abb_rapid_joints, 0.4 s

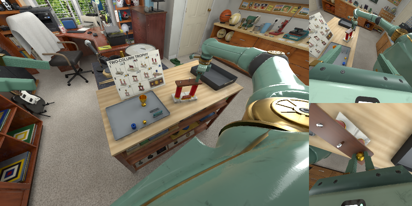R joints 77 75 -81 61 119 -97 167, 423 -634 185, 1 0 -100, 47 -88 0, 22. L joints 74 38 -42 101 -81 88 -55, 429 57 487, -17 -91 -37, -98 12 15, 110. Torso joints 405. Camera 108 -45 619, 54 -38 -76, -58 -82 0
T_ROB_R: MoveAbsJ [77.0,74.9,-81.1,60.9,119.4,-96.5,166.6], vmax, fine, tool0;
T_ROB_R: g_MoveTo 21.8;
T_ROB_L: MoveAbsJ [74.3,37.6,-42.4,100.5,-81.1,87.6,-54.7], vmax, fine, tool0;
T_ROB_L: g_MoveTo 110.0;
Set_torso [405.2];

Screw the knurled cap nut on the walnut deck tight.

T_ROB_R: MoveAbsJ [75.4,74.5,-78.7,60.2,119.2,-97.3,145.1], vmax, fine, tool0;
T_ROB_R: g_MoveTo 31.8;
